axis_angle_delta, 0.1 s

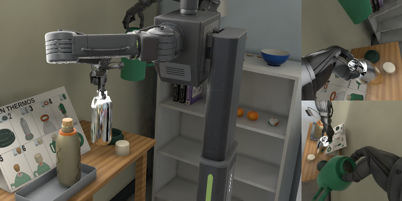R 374 -228 502, -1 0 -100, 71 70 0, 45, tips 13 9 105, 20 67 105, 5 66 105, -9 36 47, -18 35 43. L 383 44 286, -1 1 -100, -57 82 1, 34, tips 13 -16 104, 20 -63 105, 5 -62 105, -8 -34 49, -18 -34 44. Base. Camera -392 1389 828, 36 -87 -35, -92 -40 4

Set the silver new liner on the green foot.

right position: -0.1 0.0 0.1; rotation: 0.97 -0.22 0.12 0.1; gripper: 3.0; thumb: 0.4 4.1 -1.4; index: -0.2 -2.2 -0.5; middle: -0.1 -2.1 -0.8; ring: 0.0 -0.1 0.0; little: 0.0 0.0 0.0
left position: 1.5 -6.4 0.1; rotation: -0.07 -0.11 0.99 4.5; gripper: 1.9; thumb: 0.3 -3.2 -1.1; index: -0.2 1.7 -0.4; middle: 0.0 1.7 -0.6; ring: 0.0 0.0 -0.1; little: 0.0 0.0 0.0
base: 0.0 0.0 0.0
